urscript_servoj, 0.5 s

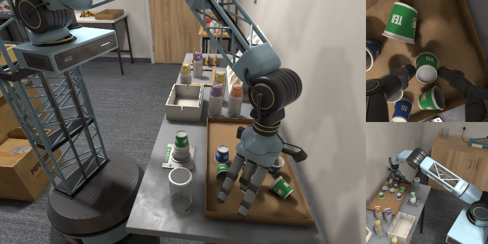R joints -5 68 -29 65 34 55 77, 896 -153 892, -1 0 -100, -26 -96 0, 37, tips 0 -32 176, 30 125 157, 0 29 178, -30 119 162. Torso joints 619. Base. Camera 896 -613 1387, -34 74 -58, 91 41 -2
servoj([-0.0788, 1.1950, -0.5148, 1.1376, 0.5944, 0.9556, 1.3369])
rq_move(193)
set_thumb([0.000, -0.032, 0.176])
set_index([0.030, 0.125, 0.157])
set_middle([0.000, 0.029, 0.178])
set_ring([-0.030, 0.119, 0.162])
set_torso([0.619])
set_base([0.000, 0.000, 0.0000])

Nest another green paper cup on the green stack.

servoj([-0.0900, 1.1504, -0.5245, 1.1732, 0.5874, 0.9674, 1.3454])
rq_move(222)
set_thumb([0.000, -0.029, 0.176])
set_index([0.030, 0.120, 0.161])
set_middle([0.000, 0.024, 0.178])
set_ring([-0.030, 0.121, 0.160])
